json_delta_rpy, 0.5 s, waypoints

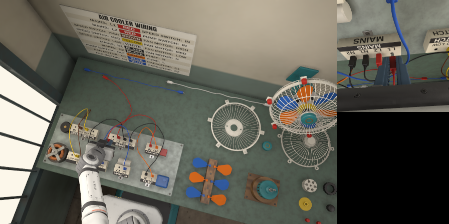R 409 192 80, 54 0 -84, 2 100 1, 11. Base. Camera 294 -116 1255, 26 6 -96, 24 -97 0

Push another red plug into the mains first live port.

{"arm": {"position": {"x": 12.0, "y": -2.0, "z": -15.8}, "grip": 0.00}, "base": {"forward": 0.2, "left": 0.0, "turn_left": 0.0}}
